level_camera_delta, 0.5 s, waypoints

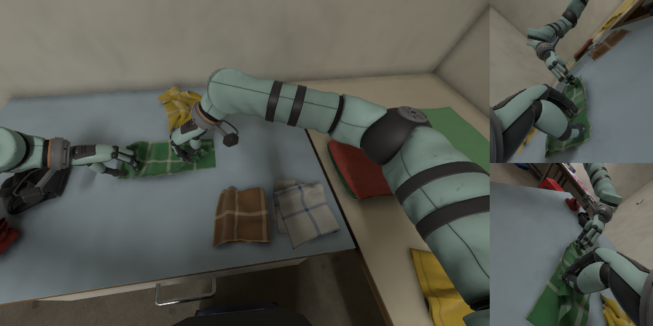R -125 402 299, -3 100 0, -99 -3 -12, 0, tips 13 45 100, 19 44 104, 3 46 104. L -275 420 270, 32 94 13, -86 34 -37, 20, tips 13 -23 104, 18 -56 105, 4 -55 105. Base. Head -5 38. Camera 565, 2 82 58, 100 -3 0

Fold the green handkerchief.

R499504505500498500500t504518489i497484491m501492496 L499504500500500500512t499512501i500499500 B500500500
